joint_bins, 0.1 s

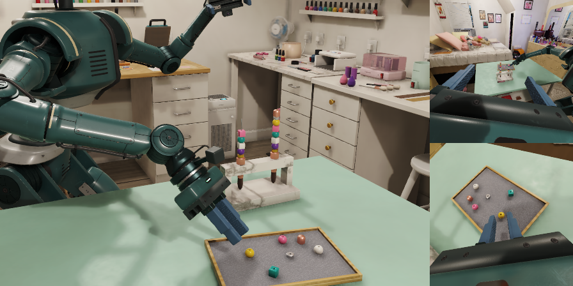R joints 58 80 -75 100 -138 44 61, 529 -493 54, 67 -22 -71, -31 -95 -1, 24. L joints 48 55 1 94 -51 82 -49, 449 288 422, 27 -96 -10, -94 -24 -22, 110. Torso joints 305. Base. Camera 569 -1219 470, -11 94 -32, 99 11 0

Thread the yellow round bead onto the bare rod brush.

128 123 127 120 127 125 127 57 128 128 128 128 128 128 128 255 128 128 128 128
